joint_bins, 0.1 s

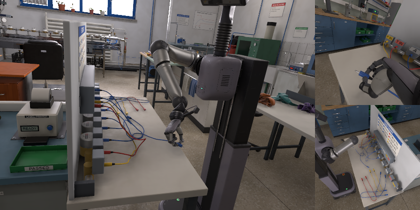R joints 109 -9 50 115 18 38 -19, 305 236 907, -25 46 -85, 89 45 -2, 2, tips 14 28 90, 16 47 92, 6 38 52, -8 36 47. Torso joints 819. Base. Camera 644 976 1352, -28 -90 -32, -96 26 10

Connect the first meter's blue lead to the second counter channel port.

133 132 129 133 138 134 132 0 128 128 128 128 128 128 128 128 128 128 128 128 128 128 128 128
